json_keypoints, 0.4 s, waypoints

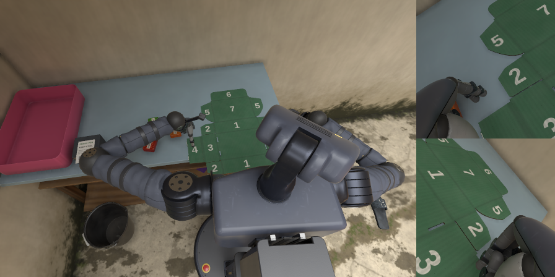R 496 -221 46, 8 5 -100, 85 51 10, 0, tips 21 44 81, 17 48 125, 6 43 74, -10 40 66, -22 39 60. L 455 220 67, -22 -20 -96, -97 -5 23, 96, tips 15 12 123, 24 -106 124, 7 -106 126, -10 -40 66, -21 -39 59. Base. Camera -122 152 972, 52 -1 -85, -5 -100 -2
{"right": {"points": [486.2, -227.8, 165.0, 487.7, -226.6, 44.6, 504.7, -216.3, 46.5], "thumb": [21.0, 44.3, 80.7], "index": [17.3, 48.2, 124.6], "middle": [6.2, 43.3, 74.2], "ring": [-10.0, 40.3, 65.9], "little": [-22.3, 38.9, 60.1]}, "left": {"points": [480.8, 244.1, 181.6, 398.2, 217.5, 80.5, 510.8, 223.1, 53.4], "thumb": [15.1, 12.3, 123.0], "index": [24.0, -105.6, 124.3], "middle": [6.6, -105.9, 125.6], "ring": [-9.7, -39.8, 66.3], "little": [-21.2, -39.3, 59.4]}, "base": [0.0, 0.0, 0.000]}

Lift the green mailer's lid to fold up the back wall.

{"right": {"points": [392.1, -166.0, 159.1, 393.6, -161.9, 38.7, 404.6, -145.4, 41.1], "thumb": [21.4, 44.8, 81.4], "index": [17.0, 47.7, 124.5], "middle": [6.2, 43.2, 74.1], "ring": [-10.1, 40.0, 66.4], "little": [-22.3, 38.4, 60.3]}, "left": {"points": [530.7, 306.7, 179.8, 437.5, 242.0, 109.9, 546.3, 231.1, 71.1], "thumb": [15.1, 12.0, 123.1], "index": [23.6, -105.6, 124.3], "middle": [6.6, -105.8, 125.6], "ring": [-9.8, -40.2, 66.1], "little": [-21.0, -39.4, 59.4]}}
